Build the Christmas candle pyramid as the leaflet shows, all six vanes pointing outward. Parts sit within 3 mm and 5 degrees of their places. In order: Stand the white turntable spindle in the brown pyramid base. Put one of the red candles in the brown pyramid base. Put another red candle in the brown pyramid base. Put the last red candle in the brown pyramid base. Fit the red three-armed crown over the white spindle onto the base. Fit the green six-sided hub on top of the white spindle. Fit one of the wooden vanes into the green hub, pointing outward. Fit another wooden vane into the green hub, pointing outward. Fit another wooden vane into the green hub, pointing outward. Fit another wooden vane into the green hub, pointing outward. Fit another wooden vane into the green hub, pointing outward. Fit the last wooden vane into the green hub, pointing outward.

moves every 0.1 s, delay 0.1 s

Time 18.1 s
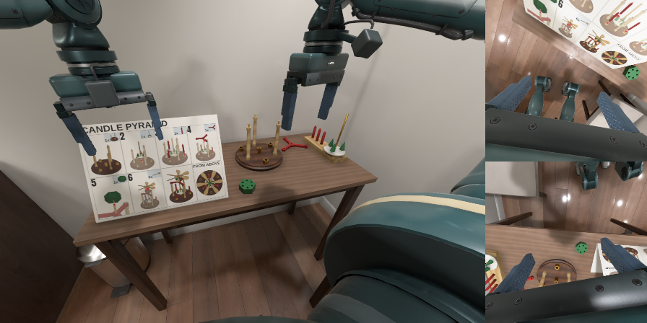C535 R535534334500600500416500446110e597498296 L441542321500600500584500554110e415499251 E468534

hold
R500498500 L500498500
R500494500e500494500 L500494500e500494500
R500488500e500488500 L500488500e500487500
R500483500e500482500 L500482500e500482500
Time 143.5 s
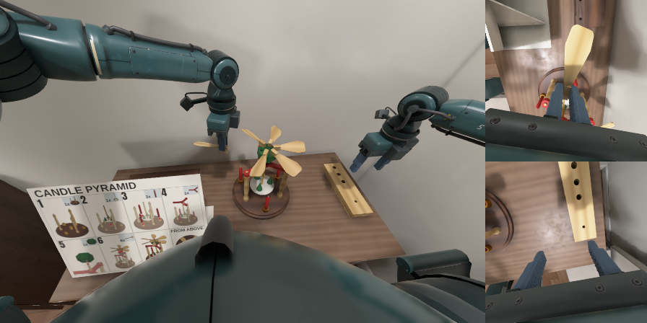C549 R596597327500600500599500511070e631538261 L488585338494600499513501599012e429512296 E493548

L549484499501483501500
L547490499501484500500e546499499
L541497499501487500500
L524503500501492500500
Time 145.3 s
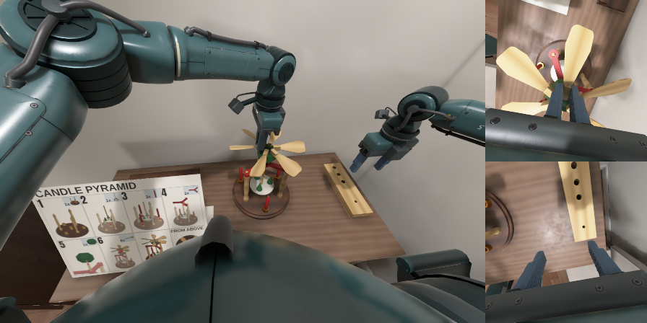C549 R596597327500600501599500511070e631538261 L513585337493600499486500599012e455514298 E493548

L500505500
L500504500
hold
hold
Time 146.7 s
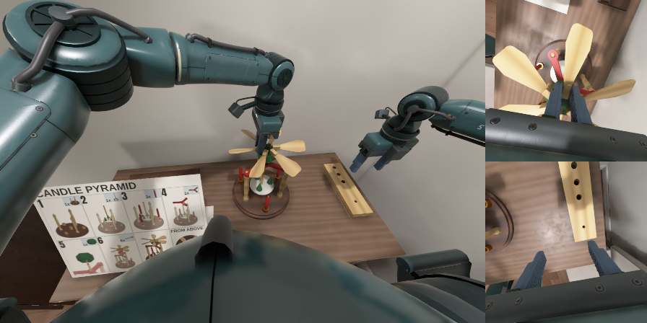C549 R596597327500600501599500511070e631538261 L513587337493600499486500599015e455515298 E493548

L497486500500500500507
L481482498
L463480495500500499513e462478496
L451482494e451478493
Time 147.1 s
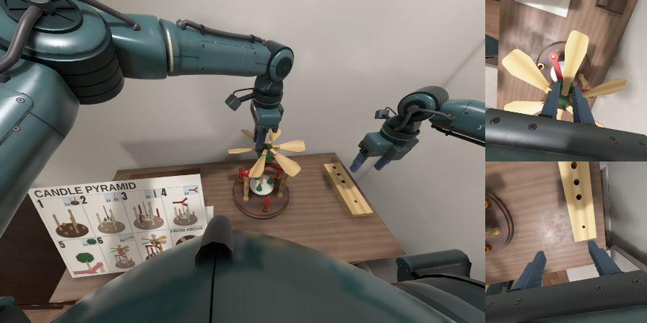C549 R595597327500600501599500511070e630538261 L509581337493600499486500599022e451512297 E493548

L447486493500500499508e448483490
L446489493499500499500e448488487
L446490493499500498507e449491484
L446490492
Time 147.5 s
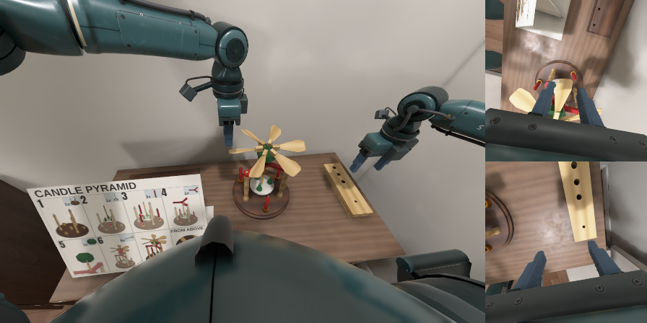C549 R596597327500600500599500511070e631538261 L487574334495600500486500599037e428503293 E493548

L445491492500500499508
L445492493500500499500
L445492494500500499508e458500475
L446492493e461502473
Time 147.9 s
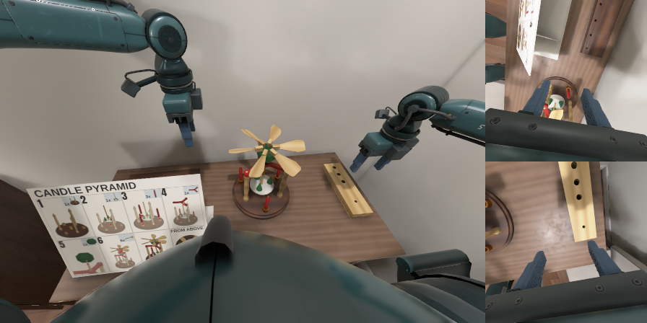C549 R596597327500600501599500511070e631538261 L463570330497600500486500599052e406502283 E493548

L446492493500500499510e464504471
L448493493
L452493494500500499500
L464496495
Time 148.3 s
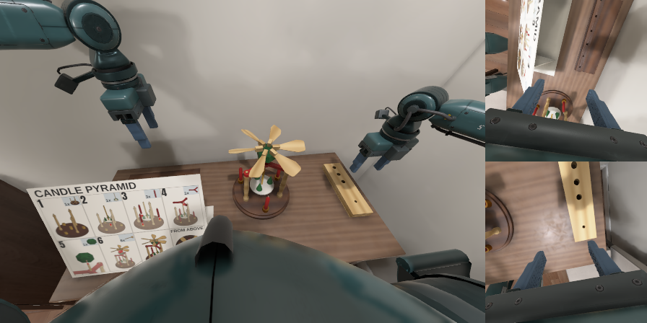C549 R596597327500600500599500511070e631538261 L439566327499600500486500599070e390504270 E493548

L477497497
L490498499499500500500
hold
hold
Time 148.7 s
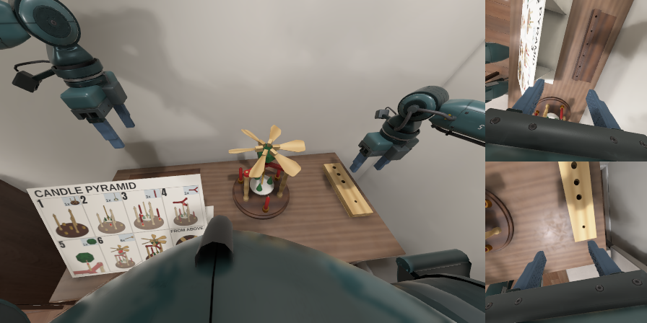C549 R596597327500600501599500511070e631538261 L427565326500600500486500599070e384507264 E493548

L500500500
hold
hold
hold
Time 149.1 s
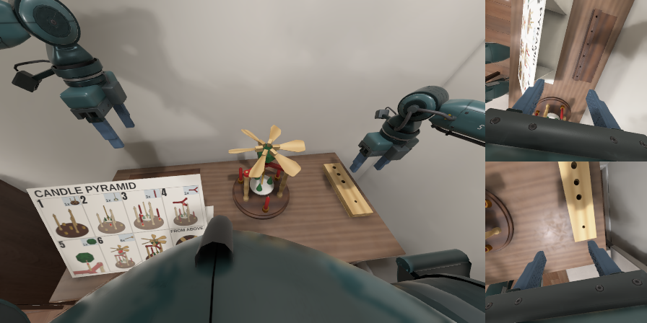C549 R596597327500600501599500511070e631538261 L427565326500600500486500599070e384507264 E493548

hold
hold
hold
hold
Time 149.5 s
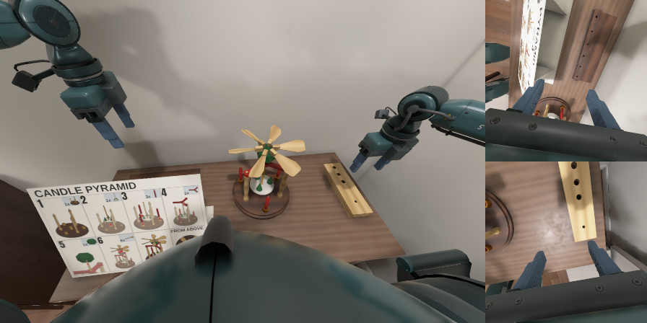C549 R596597327500600501599500511070e631538261 L427565326500600500486500599070e384507264 E493548

done
